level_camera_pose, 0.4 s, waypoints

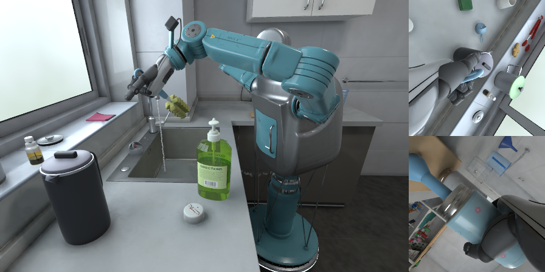R 512 309 1423, 40 14 -91, 91 8 41, 24, tips 14 22 122, 21 65 122, 5 57 124. L -213 73 532, -100 0 2, 1 -93 37, 0, tips 64 -96 79, 22 -45 60, 4 -44 55. Base. Camera 695, -1 39 92, 100 1 0
R628577606540514409591508541024t500500500i500500500m500500500 L447518383400500502501407537000t500500500i500500500m500500500 B500500500

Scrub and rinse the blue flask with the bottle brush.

R628589606537514408592508538009t504537488i499484496m500491496 L447518383400500502500407537000t499500500i500497495m501495497
